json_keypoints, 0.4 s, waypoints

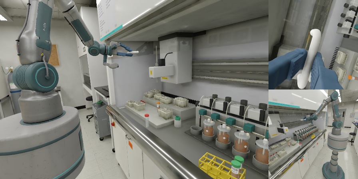R 577 210 617, 97 -15 -19, -19 0 -98, 13. Camera 133 -715 571, 43 88 -20, 89 -45 -7
{"arm": {"points": [460.5, 228.2, 640.0, 580.1, 210.3, 633.4, 573.6, 210.2, 600.6]}}

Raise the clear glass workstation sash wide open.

{"arm": {"points": [460.6, 229.7, 659.9, 579.2, 212.4, 648.4, 575.6, 212.4, 628.7]}}
